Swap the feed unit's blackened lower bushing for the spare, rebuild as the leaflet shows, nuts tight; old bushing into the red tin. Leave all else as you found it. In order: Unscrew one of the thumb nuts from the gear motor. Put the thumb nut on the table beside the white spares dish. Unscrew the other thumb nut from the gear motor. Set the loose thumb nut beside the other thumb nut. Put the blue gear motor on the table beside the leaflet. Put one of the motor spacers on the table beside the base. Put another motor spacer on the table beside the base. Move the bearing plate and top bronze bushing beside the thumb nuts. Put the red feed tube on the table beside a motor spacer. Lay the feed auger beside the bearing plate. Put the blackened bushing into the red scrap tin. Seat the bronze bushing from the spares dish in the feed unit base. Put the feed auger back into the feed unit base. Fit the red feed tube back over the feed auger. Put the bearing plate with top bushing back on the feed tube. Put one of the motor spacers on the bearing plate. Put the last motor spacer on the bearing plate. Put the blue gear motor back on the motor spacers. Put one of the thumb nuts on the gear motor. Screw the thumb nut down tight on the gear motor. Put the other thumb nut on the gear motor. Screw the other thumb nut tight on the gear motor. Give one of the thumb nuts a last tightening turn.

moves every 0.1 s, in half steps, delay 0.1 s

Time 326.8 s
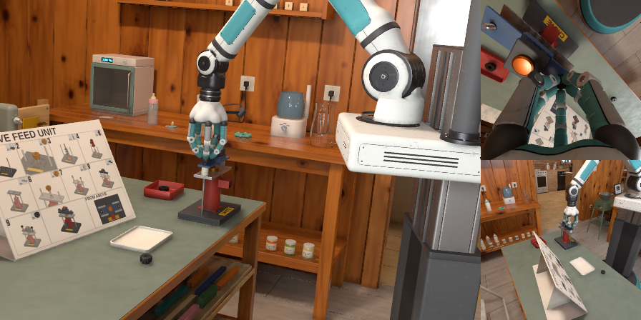C512 R482591674499600500434500425016t500484646i516494647m510513647r490513647l486497646e541455633

R504506497498608499500i499501499l499498501
R504506497498610499500l499498501
R504506497498610499500i500502499l499497501
R504506497500610500500
R504504497499610502500i499502499
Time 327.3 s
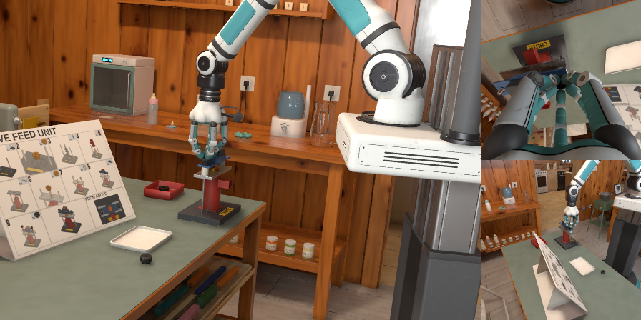C512 R482591674500600501401500515016t500484646i516494647m510513647r490513647l485496646e540455633

R504504497497608501500i499502499l498497502
R504504497497608501500i499501500
R504504497498610499500l499496502
R504504497498610499500
R504504497499610502500i499500500l499496502
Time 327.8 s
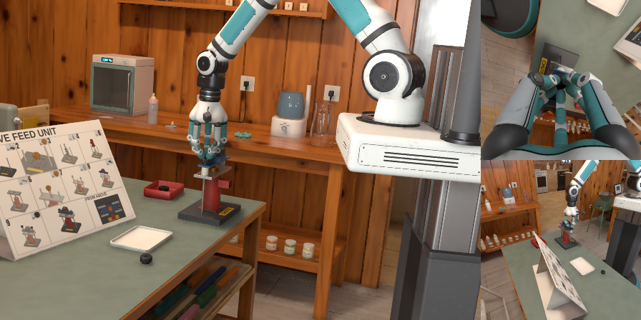C512 R482591674500600500467500595016t500484646i516496647m510513647r490513647l485496646e540455633

R504506497499610502500l499495502
R502506496499610502500
R502504496500608500500i499499500
R502504496500608500500l498495503
R501504498499610502500l498494503
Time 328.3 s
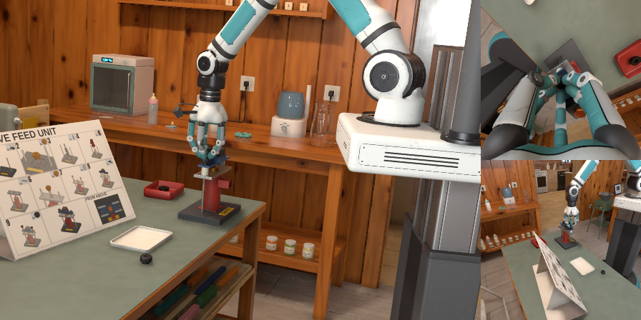C512 R482591673500600500553500585016t500484646i516495647m510513647r490513647l486496646e541455633

R501504498499610502500l497494503
R501506498500610500500
R501506498500610500500
R501506498500610500500i499501499l496493503
R503506499500610500500
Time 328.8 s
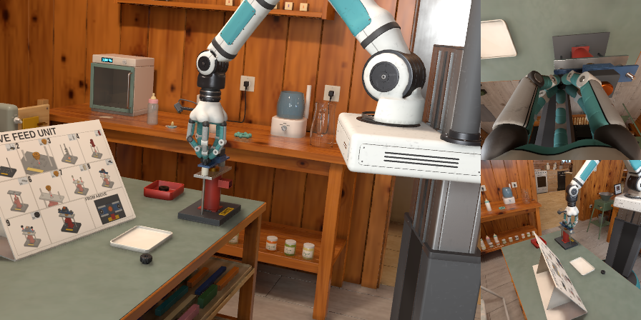C512 R482591673500600500600500501016t500484646i516494647m510513647r490513647l487496646e541455633

R503504499502584501500l495493503
R503504499502542501500
Rl494494503
R500504500500504500500
Rl493494503
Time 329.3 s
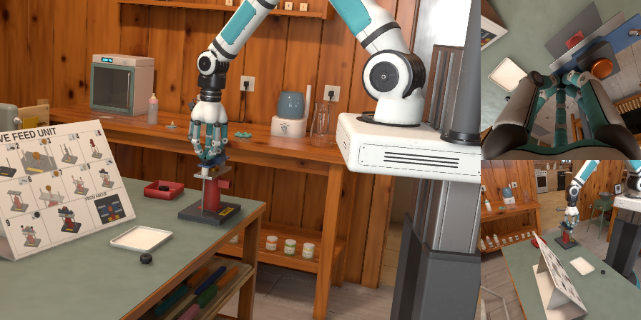C512 R482591673499600500593500463016t500484646i516495647m510513647r490513647l487495646e541455633

R502500501i498501498
R503494499
R501490498500478500500i498501499l494496503
R501490498500434500500l502503499
R502494501500404500500i501499501l504505498
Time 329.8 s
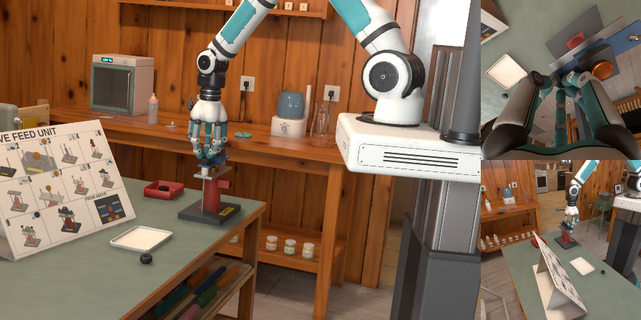C512 R482590673500600500600500494016t500484646i514496646m510513647r490513647l481491649e541454633

R502498501502396501500i501499501
R503500499502394501500
R503500499500392500500
R503498499500394500500l501501499
R502498501500394500500
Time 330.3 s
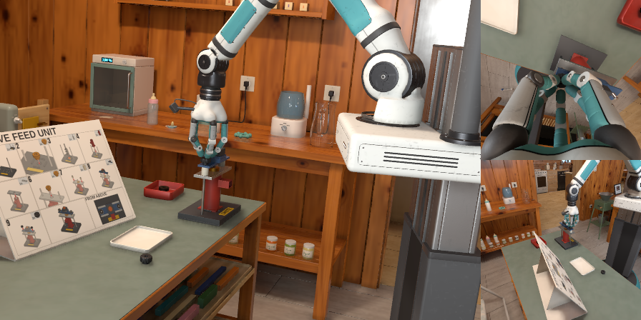C512 R482590673500600500567500574016t500484646i515495647m510513647r490513647l484494647e541454633

R502498501500394500500
R503498499500394500500
R503498499500394500500
R503498499500392500500
R502500501500392500500
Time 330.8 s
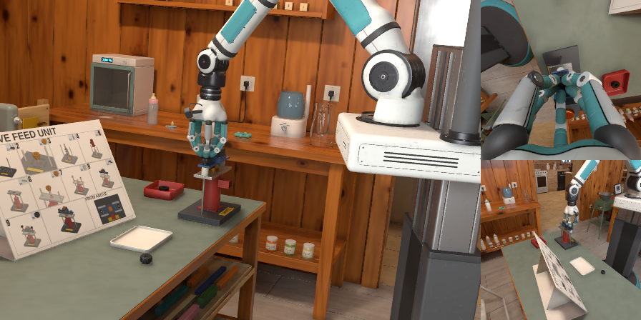C512 R482590673500600500474500597016t500484646i515495647m510513647r490513647l485495646e541454633

R503500499500394500500
R501498498502394501500
R501498498502394501500
R502498501500394500500
R502498501500392500500
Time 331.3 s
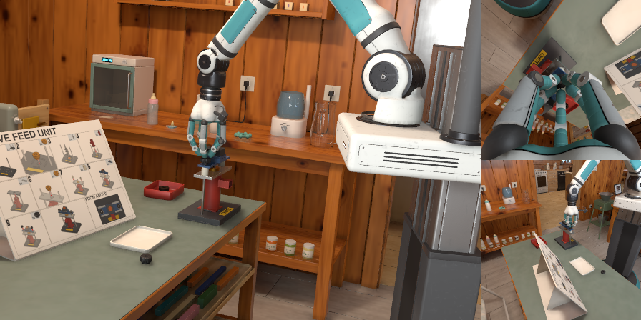C512 R482590673500600500405500531016t500484646i515495647m510513647r490513647l485495646e541454633

R503498499500392500500
R503498499500394500500
R503498499502394501500
R503498499502394501500
R501498498500394500500
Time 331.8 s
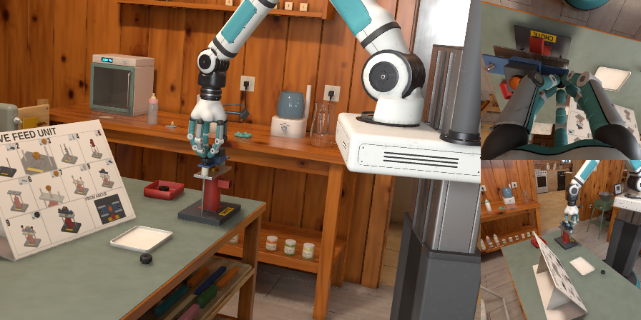C512 R482590673499600500422499437016t500484646i515495647m510513647r490513647l485495646e542454632

R500502500500414500500
R502510501500454500500
R503512499500506500500
R503508499500560500500
R504504497500596500500l499499501
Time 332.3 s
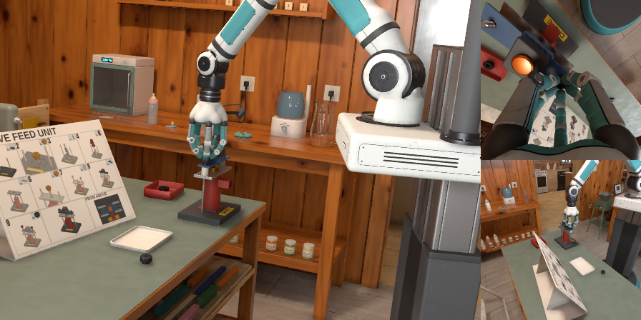C512 R482591673499600500430499429016t500484646i515494647m510513647r490513647l486497645e541455633

R504504497500608500500
R504504497498608499500i500501500l499498502
R505504498498610499500i500502500l499497502
R505504498498610499500l499497502
R504504497498610499500l498496502
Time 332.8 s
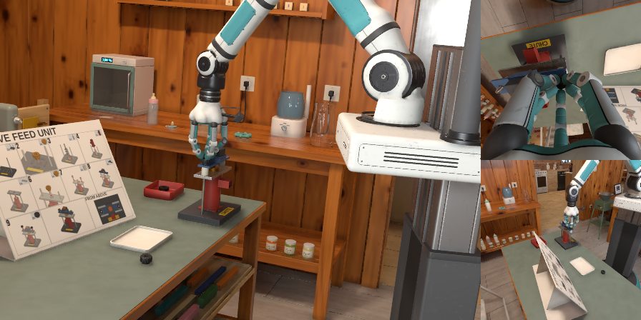C512 R482591674500600501402499520016t500484646i516495647m510513647r490513647l486497646e541455633

R504506497498610499500
R504506495499608502500i499500500l498496502
R504506495499608502500l498495502
R504506495497610501500
R504506497497610501500
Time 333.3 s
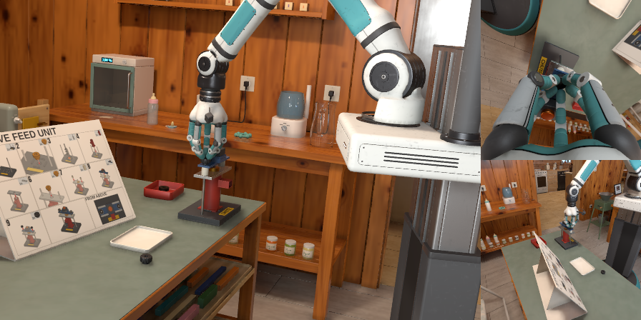C512 R482591674500600501464499593016t500484646i515495647m510513647r490513647l485497646e541455633

R504506497498610499500
R502506496498610499500l497494503
R502504496499608502500
R502504496499608502500
R504506497499610502500
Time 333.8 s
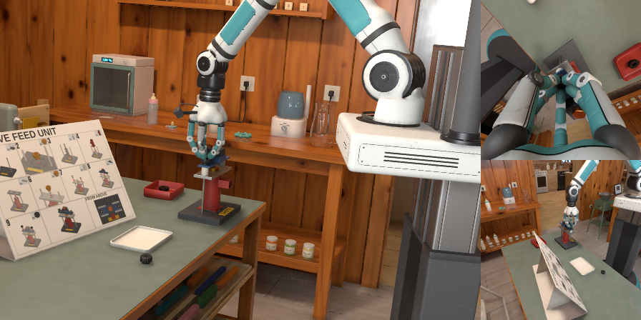C512 R482591674500600500550500587016t500484646i515495647m510513647r490513647l486497646e540455633

R502506496500610500500l496493503
R502504496500610500500
R501504498500610500500i500500499l495492503
R501504498500610500500
R501504498500608500500
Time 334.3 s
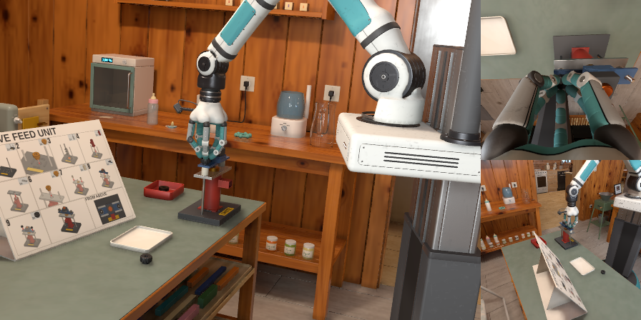C512 R482591673500600500600500505016t500484646i516495647m510513647r490513647l486496646e540455633

R501504498502592501500i499500499l494492503
R501504498502552501500
R500504500500518500500
Rl493493504
Ri498500500
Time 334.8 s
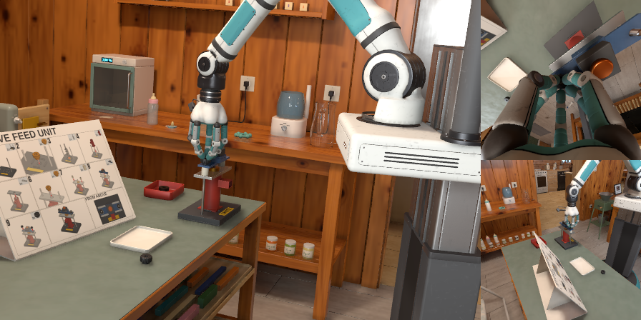C512 R482591673500600500593500464016t500484646i516495646m510513647r490513647l486495646e540455633

Rl493493504
R501500498l492494504
R501494498
R503490499500486500500l495497502
R503490499500444500500l503504498
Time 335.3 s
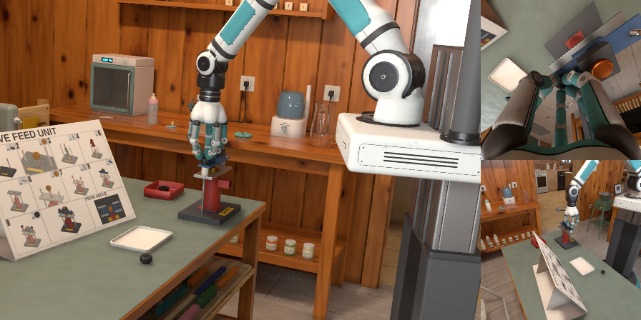C512 R482591673500600500595500468016t500484646i515495647m510513647r490513647l479489649e541455633

R503494499502410501500l505506498
R503498499502396501500i501500500l505505498
R503498499500394500500
R502498501500392500500
R502498501500392500500
